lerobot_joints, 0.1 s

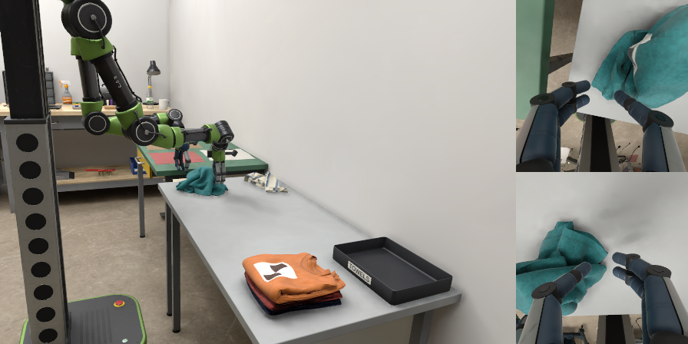R joints -15 19 72 42 -77 102, 575 -9 879, 4 6 -100, -4 -100 -6, 30, tips 0 -24 145, 12 23 147, -12 23 147. L joints 7 -3 100 43 -89 98, 468 183 883, 4 -6 -100, 23 -97 7, 34, tips 0 26 146, 12 -25 146, -12 -25 147. Torso joints 733. Base. Camera 61 -1573 1372, 40 88 -27, 92 -40 5
{"right_j1.pos": -14.9, "right_j2.pos": 18.5, "right_j3.pos": 72.4, "right_j4.pos": 41.5, "right_j5.pos": -77.4, "right_j6.pos": 101.7, "right_grip.pos": 24, "right_thumb_x.pos": 0.0, "right_thumb_y.pos": -24.4, "right_thumb_z.pos": 145.4, "right_index_x.pos": 11.5, "right_index_y.pos": 23.1, "right_index_z.pos": 147.1, "right_middle_x.pos": -11.5, "right_middle_y.pos": 22.6, "right_middle_z.pos": 147.0, "left_j1.pos": 6.9, "left_j2.pos": -3.0, "left_j3.pos": 100.0, "left_j4.pos": 43.3, "left_j5.pos": -89.3, "left_j6.pos": 98.3, "left_grip.pos": 27, "left_thumb_x.pos": 0.0, "left_thumb_y.pos": 26.1, "left_thumb_z.pos": 145.6, "left_index_x.pos": 11.5, "left_index_y.pos": -24.8, "left_index_z.pos": 146.4, "left_middle_x.pos": -11.5, "left_middle_y.pos": -25.1, "left_middle_z.pos": 146.5, "t1.pos": 733.1, "forward.pos": 0.0, "left.pos": 0.0, "turn_left.pos": 0.0}

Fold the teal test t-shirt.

{"right_j1.pos": -15.7, "right_j2.pos": 20.0, "right_j3.pos": 65.0, "right_j4.pos": 42.4, "right_j5.pos": -74.2, "right_j6.pos": 96.4, "right_grip.pos": 24, "right_thumb_x.pos": 0.0, "right_thumb_y.pos": -24.5, "right_thumb_z.pos": 145.4, "right_index_x.pos": 11.5, "right_index_y.pos": 23.2, "right_index_z.pos": 147.1, "right_middle_x.pos": -11.5, "right_middle_y.pos": 22.8, "right_middle_z.pos": 146.9, "left_j1.pos": 7.6, "left_j2.pos": -3.2, "left_j3.pos": 94.4, "left_j4.pos": 43.4, "left_j5.pos": -87.5, "left_j6.pos": 92.0, "left_grip.pos": 27, "left_thumb_x.pos": 0.0, "left_thumb_y.pos": 26.3, "left_thumb_z.pos": 144.9, "left_index_x.pos": 11.5, "left_index_y.pos": -24.9, "left_index_z.pos": 146.3, "left_middle_x.pos": -11.5, "left_middle_y.pos": -25.2, "left_middle_z.pos": 146.5, "t1.pos": 733.1, "forward.pos": 0.1, "left.pos": 0.1, "turn_left.pos": 0.0}
